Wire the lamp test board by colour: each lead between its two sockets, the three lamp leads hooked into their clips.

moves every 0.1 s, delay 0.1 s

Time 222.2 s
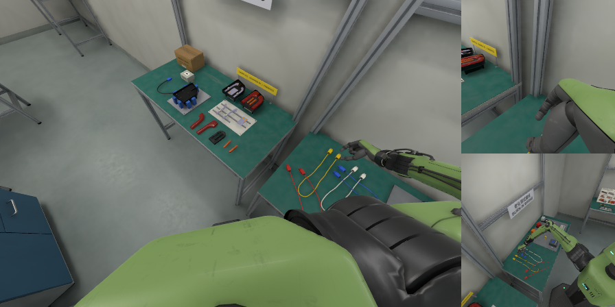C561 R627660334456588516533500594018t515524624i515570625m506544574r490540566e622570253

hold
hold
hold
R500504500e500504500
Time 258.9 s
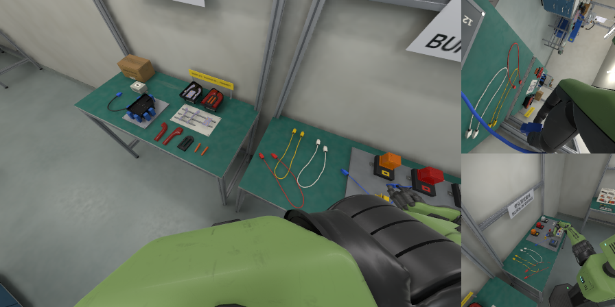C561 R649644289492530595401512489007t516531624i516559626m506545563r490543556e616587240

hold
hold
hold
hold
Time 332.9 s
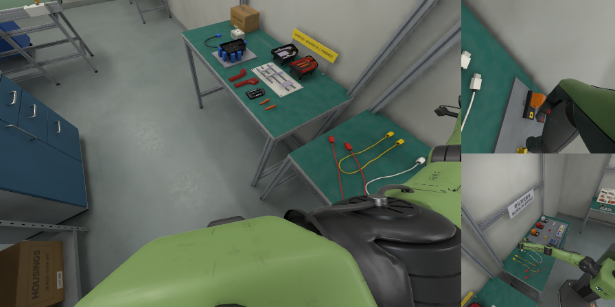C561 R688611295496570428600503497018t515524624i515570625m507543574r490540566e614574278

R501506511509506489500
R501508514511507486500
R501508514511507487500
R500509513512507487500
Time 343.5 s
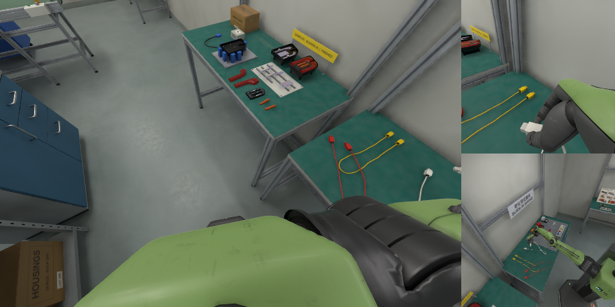C561 R683616294458588521553505585006t517530625i516559626m507545563r490543556e622568255

B479500521
B469499531
R499499499 B460499540
B452498548
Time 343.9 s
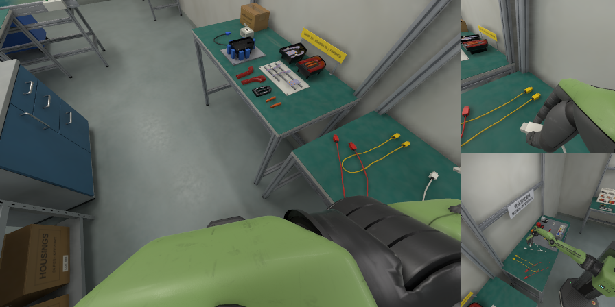C561 R683616294458588521553505585006t517530625i516559626m507545563r490543556e622568255

R499500500500500500500 B445497555
B438497561
R500500500 B433496565
B430496569
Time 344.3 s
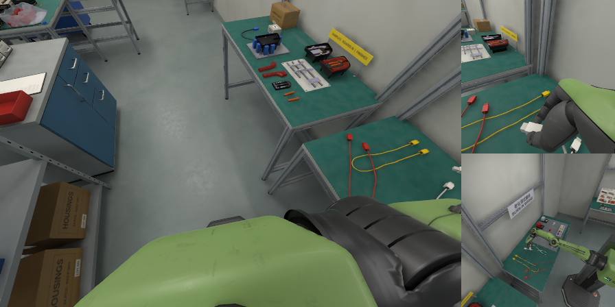C561 R683616294458588521553505585006t517530625i516559626m507545563r490543556e622568255

B427495573
R500500501 B426495572
B427495572
B429495570
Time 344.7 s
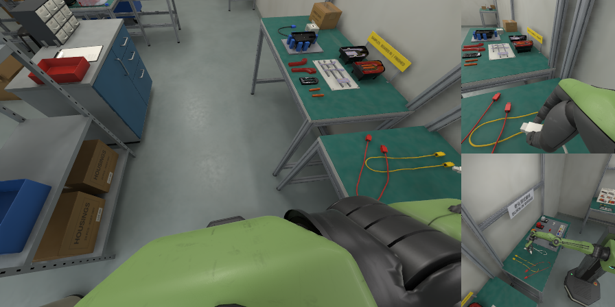C561 R683616295458588521553505585006t517530625i516559626m507545563r490543556e622567255

B432495567
B436496563
B441496557
B448497550
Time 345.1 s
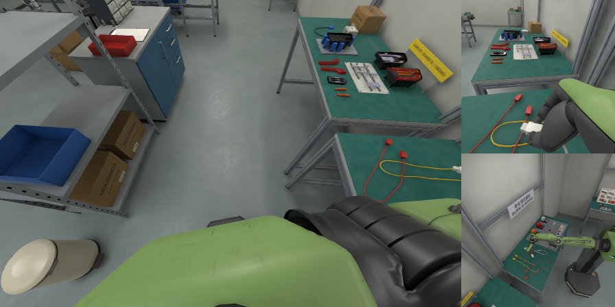C561 R683616295458588521553505585006t517530625i516559626m507545563r490543556e622567255

R500500500 B456498542
B465498533
R500500500 B474499526
B483499516
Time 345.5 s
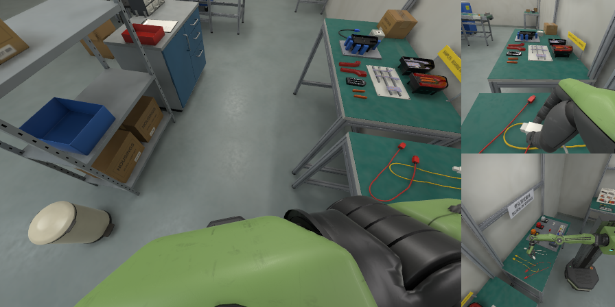C561 R683616295458588521553505585006t517530625i516559626m507545563r490543556e622568256

R500500499
B497499497
B496499487
B492499475
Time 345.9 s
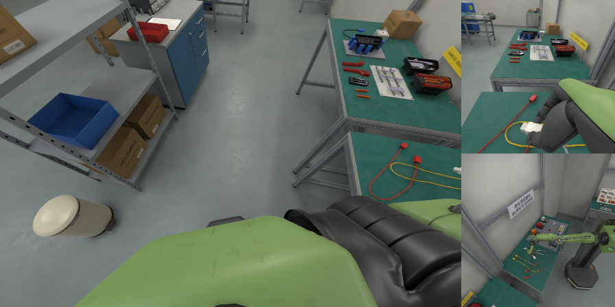C561 R683616294458588521553505585006t517530625i516559626m507545563r490543556e622568254

R500499497 B489499462
B486500450
B482500440
R500499499 B480500431
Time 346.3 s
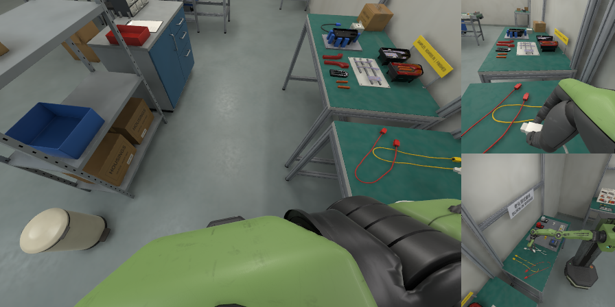C561 R683616294458588521553505585006t517530625i516559626m507545563r490543556e622568254

R500499498 B478501424
B476501416
R500500498 B475501412
B474502409
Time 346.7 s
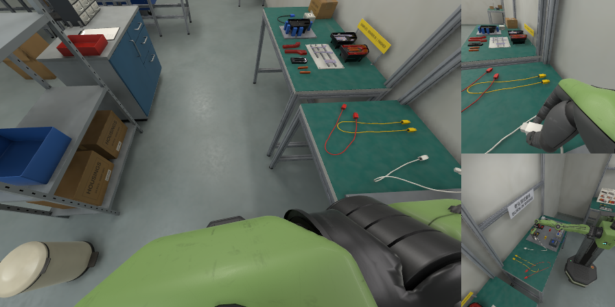C561 R683616293458588521553505585006t517530625i516559626m507545563r490543556e622568255

B474502406
B474502408
B475502411
B476502416
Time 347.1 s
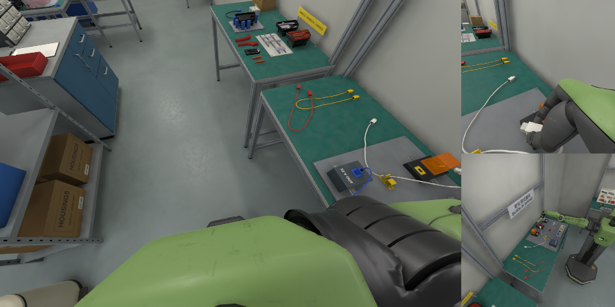C561 R683616293458588521553505585006t517530625i516559626m507545563r490543556e621568255

B478502422
B480502430
R499499501 B482502439
R499499502 B485501449
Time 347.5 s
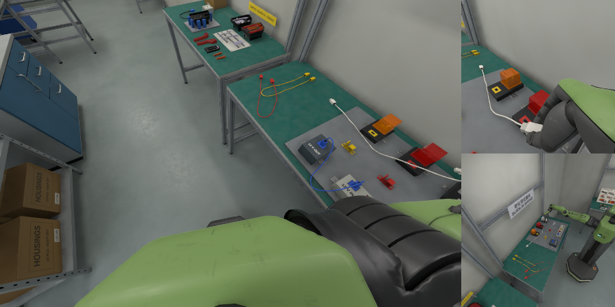C561 R683616293458588521553505585006t517530625i516559626m507545563r490543556e622568255

B488501461
B491501473
R499500503 B495501485
R499500503
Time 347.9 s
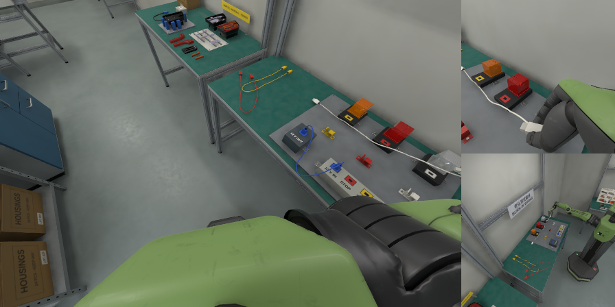C561 R683616294458588521553505585006t517530625i516559626m507545563r490543556e622568255

hold
hold
hold
hold
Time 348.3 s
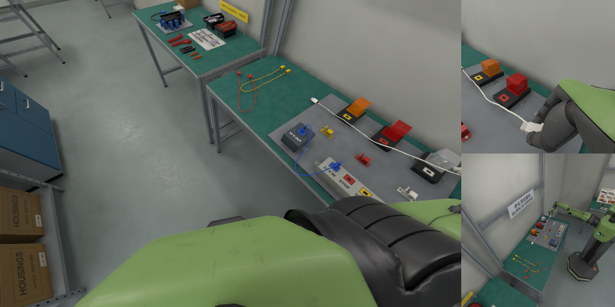C561 R683616294458588521553505585006t517530625i516559626m507545563r490543556e622568255

hold
hold
B500500500
hold
R500496500t502509497e500497500
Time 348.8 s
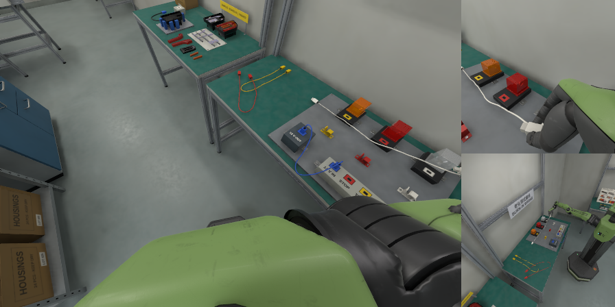C561 R683616294458588521553505585006t517530625i516559626m507545563r490543556e622568255

R500491500e500492500
R499488500e500488500
R499492500
hold
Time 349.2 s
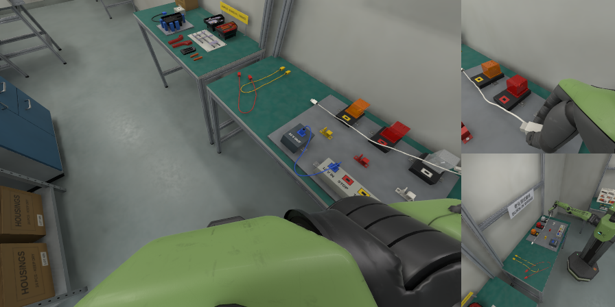C561 R683616294458588521553505585006t518530624i516559626m507545563r490543556e622567255

hold
hold
hold
hold
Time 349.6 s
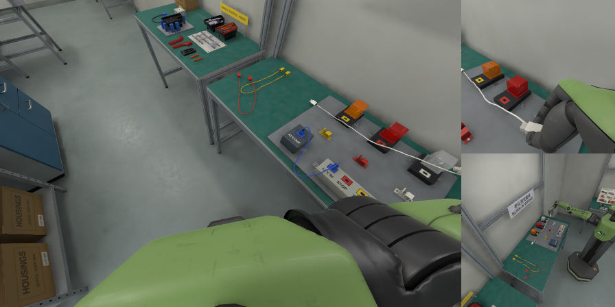C561 R683616294458588521553505585006t518530624i516559626m507545563r490543556e622568255

hold
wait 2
R503499506501496494500t500509498
R506499511502492487500
R507500514502489484500
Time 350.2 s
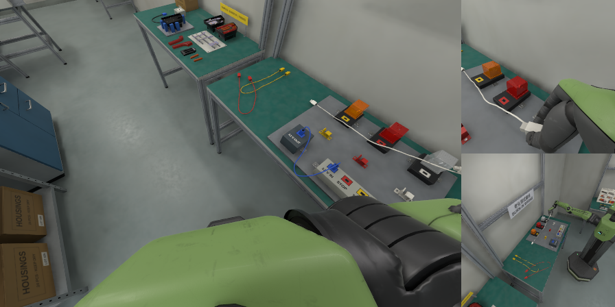C561 R685615297464591520548500588006t517530624i516559626m507545563r490543556e622567256

R507501513502489484500
R506501513503489485500
R506500512503489485500
R505500511502489485500
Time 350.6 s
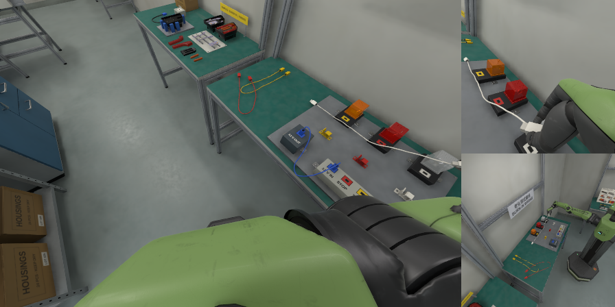C561 R688616302482596519532488594006t517530624i516559626m507545563r490543556e622566257

R504501511502488485500
R504501510502488485500
R503501509502488485500
R503501509502488485500
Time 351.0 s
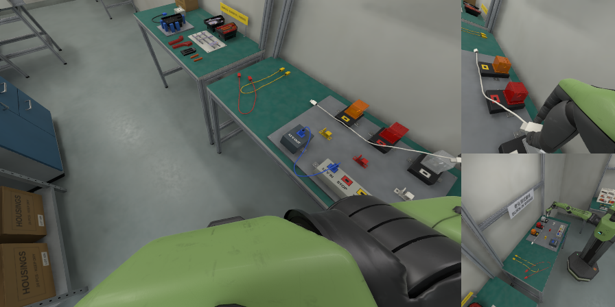C561 R690617306499598520513480597006t517530624i516559626m507545563r490543556e621566258

R502502508503488486500
R502502508502488486500
R502503507502488486500
R501503507502488485500
